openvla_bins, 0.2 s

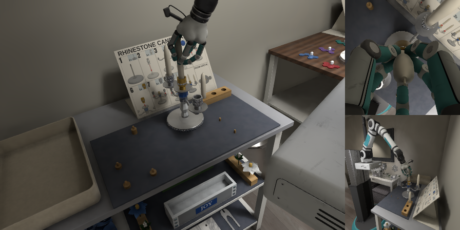R 27 -195 798, -34 64 69, 92 6 40, 19, tips 0 -18 146, 17 -5 146, 10 14 147, -11 15 147, -15 -5 146. Base. Camera 1437, -10 -80 -59

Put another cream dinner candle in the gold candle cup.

128 131 130 128 128 128 7 128 128 128 128 128 128 128 128 128 128 128 128 128 128 128 128 128 128
